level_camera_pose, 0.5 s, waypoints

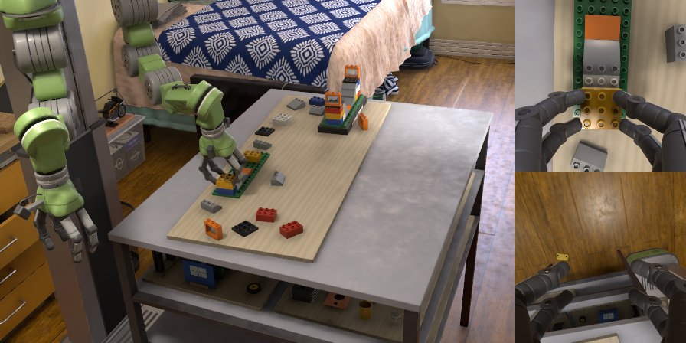R -430 742 1094, 0 100 0, -81 0 59, 66, tips 18 -41 146, 18 41 146, -18 41 146, -18 -41 146. L -145 859 1553, 11 97 21, 94 -4 -33, 28, tips 19 20 143, 18 -24 145, -18 -27 145, -18 29 146. Base. Camera 923, -3 48 88, 100 7 0
R392686523500600500419500559066t500500500i500500500m500500500r500500500 L464715638511597521594496467028t500500500i500500500m500500500r500500500 B500500500

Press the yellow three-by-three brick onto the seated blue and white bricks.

R393686523500600500419500559071t500497500i500502500m500503500r500497500 L464715639509597520594498467032t500502500i500497500m500499500r500502500
